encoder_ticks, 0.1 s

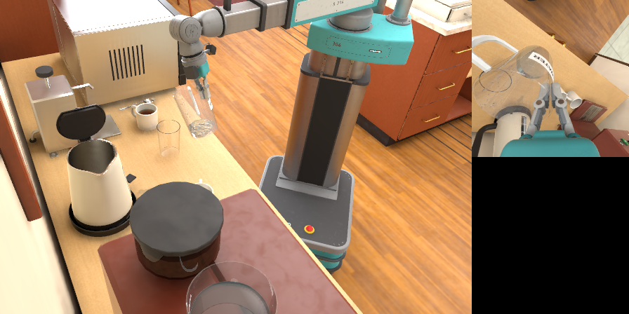R joints 41 70 103 15 -100 -32, 554 -366 238, 4 31 -95, 13 94 31, 2. Torso joints 824. Camera 1533 -55 908, -74 -15 -66, -26 96 6
2511,70,103,2223,913,1688,2,824

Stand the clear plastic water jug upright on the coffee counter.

2531,46,78,2139,959,1622,0,825
